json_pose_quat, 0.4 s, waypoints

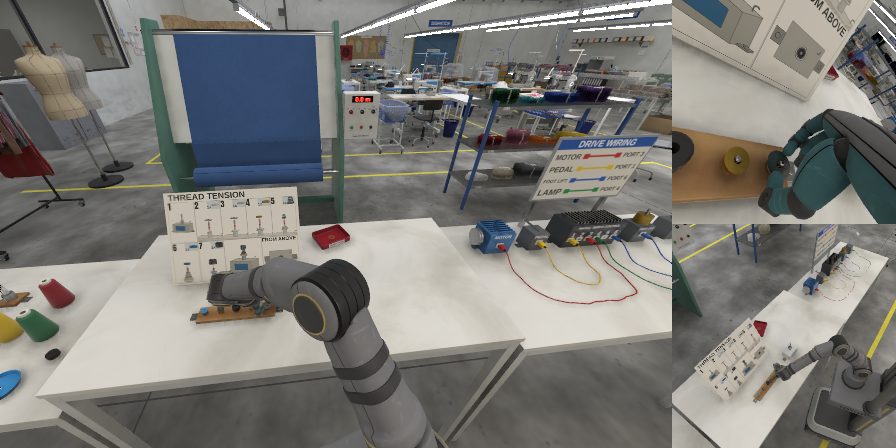R 528 142 21, 0 0 -100, 63 -78 0, 12, tips 14 21 90, 14 56 91, 5 37 60. Base. Camera 22 127 636, 76 -30 -57, -37 -93 0
{"arm": {"position": [0.528, 0.142, 0.021], "rotation": [0.000, -0.944, -0.331, 0.002], "gripper": 0.012, "thumb": [0.014, 0.021, 0.090], "index": [0.014, 0.056, 0.091], "middle": [0.005, 0.037, 0.060]}, "base": [0.000, 0.000, 0.000]}

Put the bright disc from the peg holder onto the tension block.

{"arm": {"position": [0.527, 0.135, 0.051], "gripper": 0.000, "thumb": [0.014, 0.024, 0.089], "index": [0.015, 0.050, 0.090], "middle": [0.005, 0.037, 0.057]}}
